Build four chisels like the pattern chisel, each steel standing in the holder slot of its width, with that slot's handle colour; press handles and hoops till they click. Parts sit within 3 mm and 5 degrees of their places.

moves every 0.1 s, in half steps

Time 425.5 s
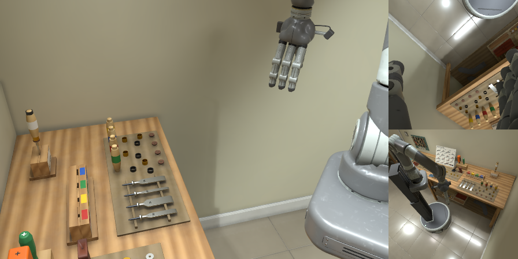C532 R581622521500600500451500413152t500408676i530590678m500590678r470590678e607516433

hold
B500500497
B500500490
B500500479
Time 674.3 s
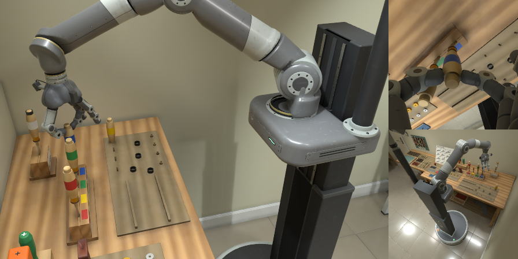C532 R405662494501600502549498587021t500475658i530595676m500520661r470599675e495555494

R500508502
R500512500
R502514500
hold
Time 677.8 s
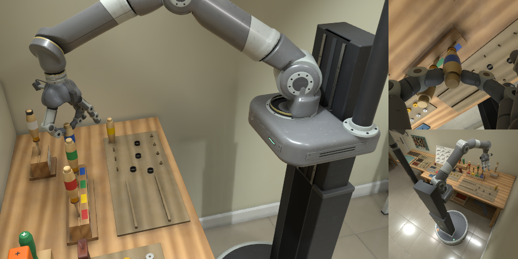C532 R404662495501600502549498587021t500475658i530595676m500520661r470599675e495555493

R500508500
R500510500
R500510500
hold
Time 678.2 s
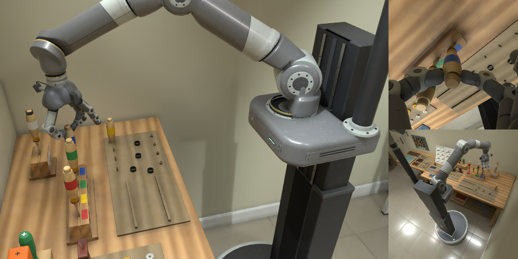C532 R404664495501600502549498587021t500475658i530595676m500520661r470599675e495556493

hold
hold
R502508498e501502508
R505516495
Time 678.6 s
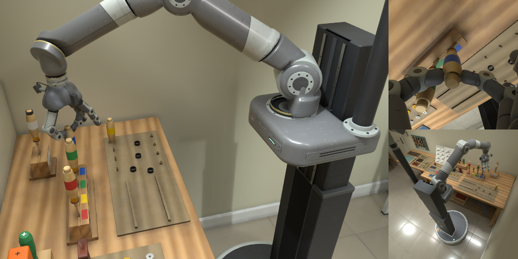C532 R404664495501600502549498587021t500475658i530595676m500520661r470599675e495556494

R505520497
R503528496
R503534496
R503540496
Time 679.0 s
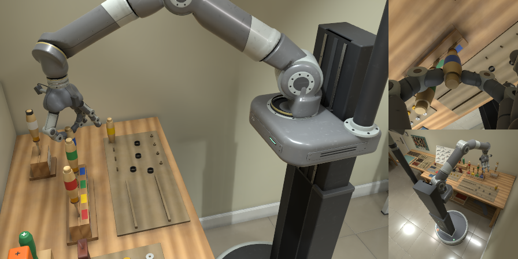C532 R405665494500600502549499587022t500475658i530595676m500521660r470599675e494556494

R504542499
R504540499
R504530499
R504518499
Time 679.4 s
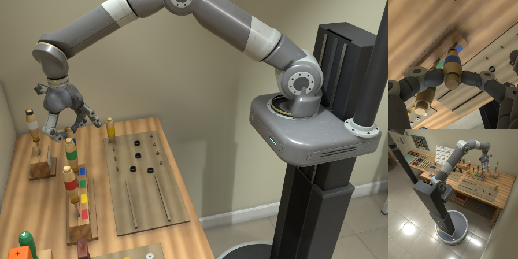C532 R405665494499600502549499587022t500475657i530595676m500521659r470599675e494556494

R504508499
R502498498
R502492498
R500486498
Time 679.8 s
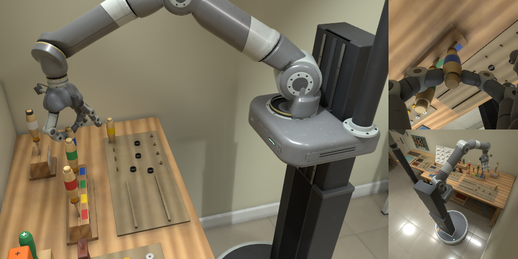C532 R405665494501600502549498587021t500475658i530595676m500520660r470599675e495555494

R500484500
R500488500
hold
hold
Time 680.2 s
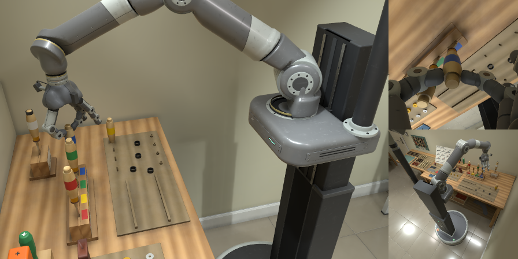C532 R405662494501600502549498587021t500475658i530595676m500520660r470599675e495555494

hold
R500504500
R500512500m500463473
R500514500
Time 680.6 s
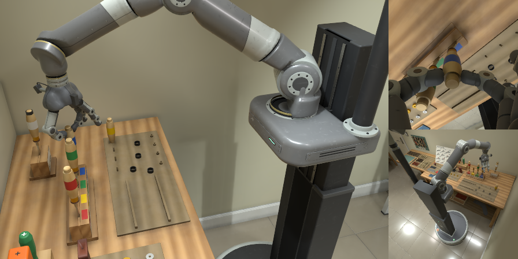C532 R405664494501600502549498587021t500475658i530595676m500520660r470599675e495555494

R500510500
hold
hold
R500502498500498500500t500513494m500479489
Rt500500501m500499500
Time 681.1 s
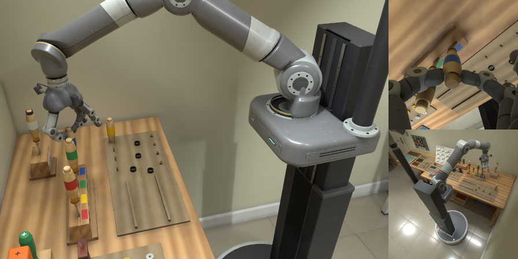C532 R405665494501600502548498587021t500475658i530595676m500520660r470599675e495556494

Rt500498500m500501500
Rt500497500m500503500
Rt500496500m500504500
R502502500t500494500i500508496m500507500r500507496
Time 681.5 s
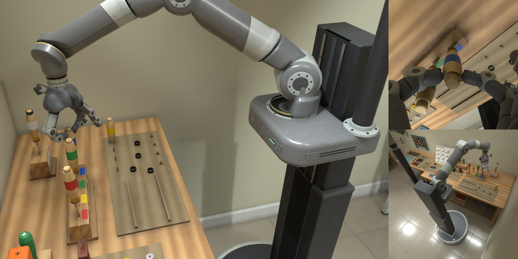C532 R405665494501600502548498588027t500472658i530595676m500523661r470599675e495556494

Rt500497499i500517491r500514491
Ri500517490m500503499r500515491
Ri500516489r500514490
Rt500501500i500514490r500512490
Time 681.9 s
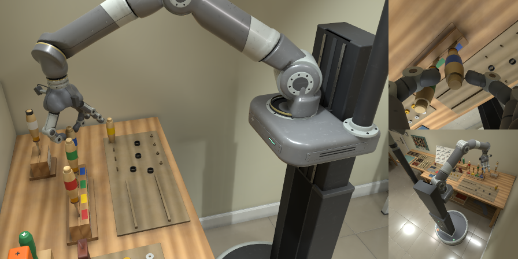C532 R405665494501600502548498588035t500469657i530613666m500528660r470615665e495556494

R500496500r500509492
R500480502i500506495r500506495
R499458504
R504436515
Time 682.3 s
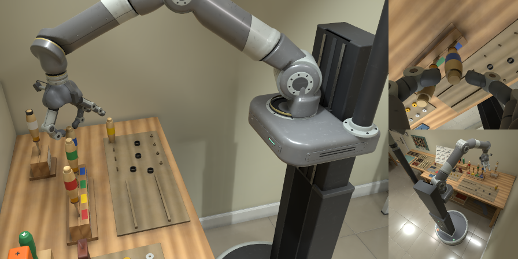C532 R405660494501600502548498588034t500470657i530622659m500528660r470624657e496554494

R508426529i500504496
R512442556
R517470579
R519502592e513494548
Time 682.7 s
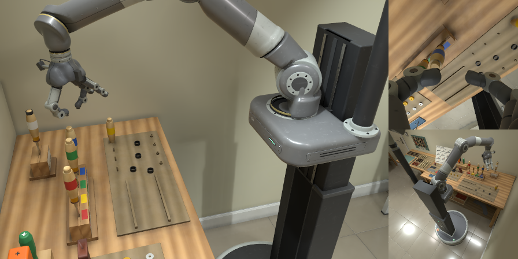C532 R408648506500600502548498588034t500470658i530622660m500528660r470624657e501548498

R519524592498500500500
R520538588
R518546583
R519554581
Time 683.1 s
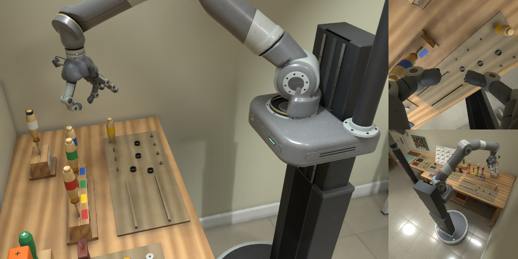C532 R412656525501600501548499588034t500470658i530622660m500528660r470624657e501550508

R517556581
R517556579
R517558577
R518560575
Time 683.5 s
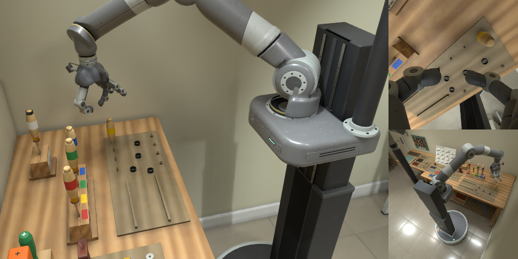C532 R416669543501600501548499588034t500470658i530622660m500528660r470624657e500556517

R516562575
R516562571
R515558565500502502500e497538546
R511546552
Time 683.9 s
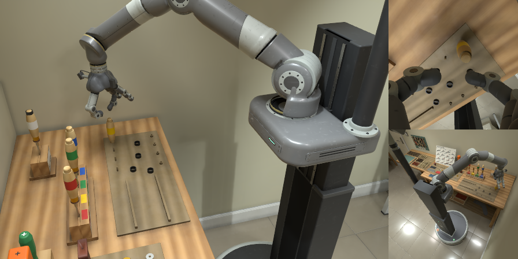C532 R419681557501600501548499588034t500470658i530622660m500528660r470624657e498565526

R509534538
R503518519
hold
hold
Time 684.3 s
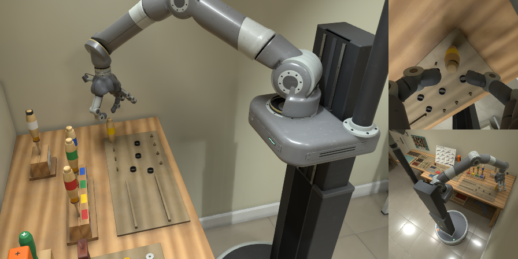C532 R420687564500600500549500587034t500470658i530622660m500528660r470624657e498568530

hold
R502512498
R502526498
R502534498
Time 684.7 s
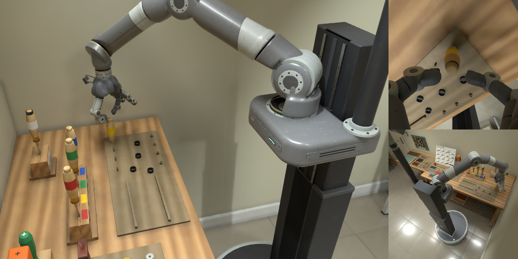C532 R420690564500600501549499587034t500470658i530622660m500528660r470624657e498569530

R500534500
R500532500
R500524500
R502516500
